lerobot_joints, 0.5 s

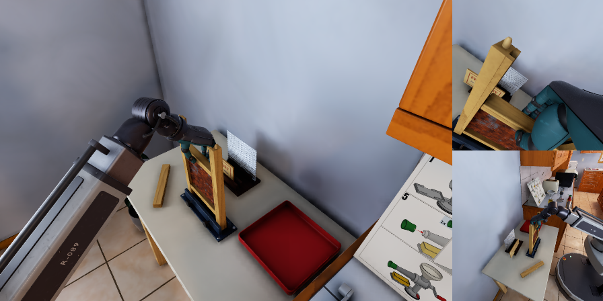R joints -5 115 47 -14 -81 22, 633 21 266, -1 0 -100, 95 -32 -1, 24, tips 15 28 122, 21 66 123, 4 68 123, -13 70 120, -28 64 108. Torso joints 444. Base. Camera 229 -440 798, 57 50 -64, 64 -77 -4
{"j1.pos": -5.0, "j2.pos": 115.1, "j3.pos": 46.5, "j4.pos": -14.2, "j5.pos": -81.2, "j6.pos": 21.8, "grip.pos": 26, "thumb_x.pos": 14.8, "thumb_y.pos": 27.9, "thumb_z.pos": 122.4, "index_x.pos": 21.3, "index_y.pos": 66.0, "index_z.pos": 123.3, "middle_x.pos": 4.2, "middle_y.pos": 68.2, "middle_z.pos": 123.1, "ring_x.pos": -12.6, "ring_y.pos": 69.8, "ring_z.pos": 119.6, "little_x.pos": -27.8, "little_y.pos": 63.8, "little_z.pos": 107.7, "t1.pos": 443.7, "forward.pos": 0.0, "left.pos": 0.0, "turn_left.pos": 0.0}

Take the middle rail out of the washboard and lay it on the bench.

{"j1.pos": -5.1, "j2.pos": 117.5, "j3.pos": 57.7, "j4.pos": -14.1, "j5.pos": -83.5, "j6.pos": 21.3, "grip.pos": 7, "thumb_x.pos": 17.9, "thumb_y.pos": 51.4, "thumb_z.pos": 113.2, "index_x.pos": 20.8, "index_y.pos": 48.9, "index_z.pos": 119.0, "middle_x.pos": 4.1, "middle_y.pos": 59.5, "middle_z.pos": 119.9, "ring_x.pos": -12.6, "ring_y.pos": 66.3, "ring_z.pos": 118.6, "little_x.pos": -27.9, "little_y.pos": 62.6, "little_z.pos": 107.7, "t1.pos": 443.7, "forward.pos": 0.0, "left.pos": -0.1, "turn_left.pos": 0.0}
